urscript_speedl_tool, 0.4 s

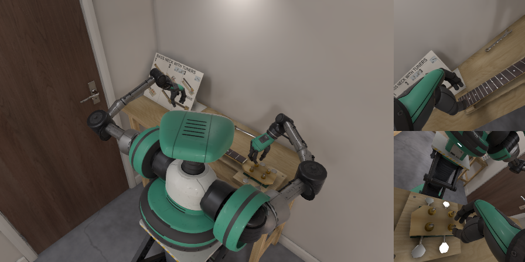R 289 936 877, -2 100 1, -93 -2 -36, 18, tips 15 30 125, 23 63 125, 6 63 125, -10 40 66, -22 39 60. L -100 810 1165, -1 100 -1, -68 -1 -73, 33, tips 15 -23 124, 23 -71 125, 6 -71 125, -10 -40 66, -21 -39 60. Base. Camera 1890, 0 65 76, 100 0 0

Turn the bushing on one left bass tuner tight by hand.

speedl(in_tool([-0.004, 0.002, 0.049, 0.00, 0.00, -2.13]), a=5) # right
rq_move(208) # right
set_thumb([0.000, 0.000, 0.000]) # right
set_index([0.000, 0.000, 0.000]) # right
set_middle([0.000, 0.000, 0.000]) # right
set_ring([0.000, 0.000, 0.000]) # right
set_little([0.000, 0.000, 0.000]) # right
speedl(in_tool([0.000, 0.000, 0.000, 0.00, 0.00, 0.00]), a=5) # left
rq_move(167) # left
set_thumb([0.000, 0.000, 0.000]) # left
set_index([0.000, 0.000, 0.000]) # left
set_middle([0.000, 0.000, 0.000]) # left
set_ring([0.000, 0.000, 0.000]) # left
set_little([0.000, 0.000, 0.000]) # left
set_base([0.000, 0.000, 0.000])
